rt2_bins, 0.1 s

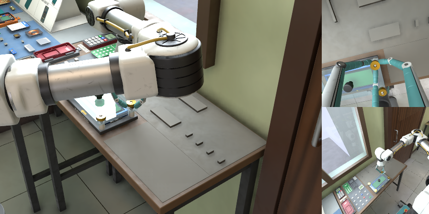R 489 -18 59, 0 0 -100, -62 -79 0, 22, tips 0 -18 199, 15 7 200, -15 9 199. Base. Camera 42 -926 782, 42 69 -59, 86 -51 1

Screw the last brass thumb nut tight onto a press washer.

0 128 128 128 128 128 84 246 128 128 128 128 128 128 128 128 128 128 128 128
